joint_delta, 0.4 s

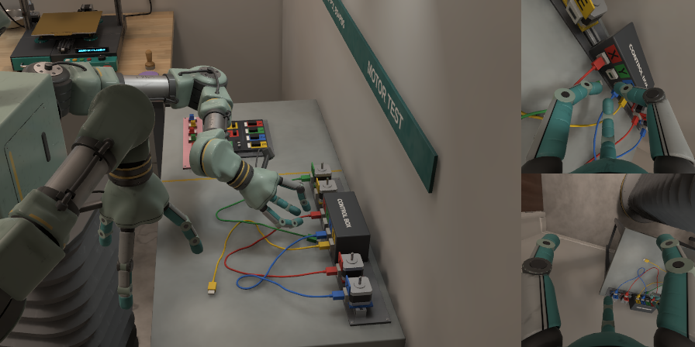R joints 113 51 -78 117 -116 139 109, 381 -244 296, 0 0 -100, 0 100 0, 142, tips 0 -82 147, 71 41 147, -71 41 147. L joints 75 39 -91 121 61 -112 -49, 581 191 77, 75 16 -64, 63 14 77, 21, tips 0 19 146, 16 -9 146, -16 -9 147. Torso joints 366. Base. Camera 650 -931 914, -11 83 -55, 99 13 -1

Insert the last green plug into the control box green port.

R500500501501500500501500 L492575491599452583412502t500501500i501499500m499500500 B500500500
